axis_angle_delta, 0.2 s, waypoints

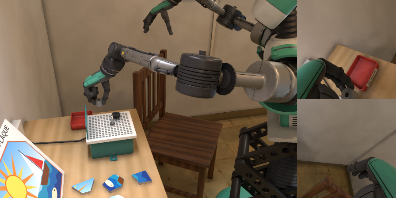R 572 -148 296, 0 0 -100, 100 0 0, 96, tips 15 -12 123, 21 106 124, 4 106 125, -13 107 122, -28 104 102. L 664 238 124, -1 1 -100, -100 -8 1, 16, tips 15 -30 124, 24 -60 125, 7 -62 125, -9 -41 58, -21 -40 52. Camera 176 990 593, 32 -82 -47, -93 -36 -1

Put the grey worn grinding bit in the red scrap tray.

right position: 0.0 0.0 0.0
left position: 5.4 -1.2 -2.6; rotation: -0.04 -0.19 -0.98 2.5; gripper: 0.2; thumb: 0.1 -1.6 -0.5; index: -0.1 0.7 -0.2; middle: 0.0 0.9 -0.3; ring: -0.1 -0.1 -0.1; little: 0.0 0.0 0.0
